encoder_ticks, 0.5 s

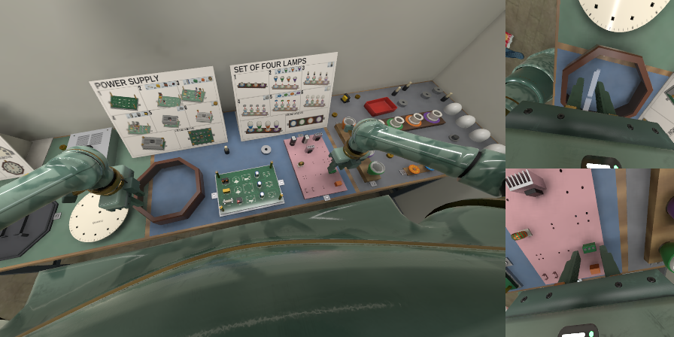R joints 14 67 -41 107 82 -84 58, 330 -395 41, 1 0 -100, -1 -100 0, 37. L joints 40 66 -63 123 91 -98 -6, 328 305 111, -1 1 -100, 100 1 -1, 23. Torso joints 423. Base. Camera 101 -13 628, 44 -9 -89, -21 -98 0
2209,2807,1580,3264,2979,1095,2703,37,2498,2798,1332,3442,3078,928,1984,23,423,0,0,2048

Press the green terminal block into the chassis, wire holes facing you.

2204,2769,1570,3216,2945,1119,2671,14,2498,2798,1332,3442,3078,928,1984,23,423,0,0,2048
